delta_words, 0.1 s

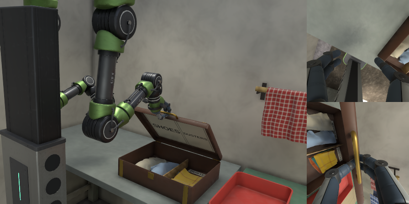R 86 364 1304, 48 55 68, 33 -83 45, 0, tips 0 -5 144, 12 2 145, -12 2 145. L -298 489 1486, 0 100 0, 98 0 -19, 80, tips 0 49 145, 12 -48 146, -12 -48 146. Base. Camera 1532, 1 23 97, 100 -5 0

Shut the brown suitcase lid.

R left 9 down 13 near 12 tipnear 1 tipleft 1t500510494i500495497m500495497 L right 0 open 1t500501500i500500500 B500500500
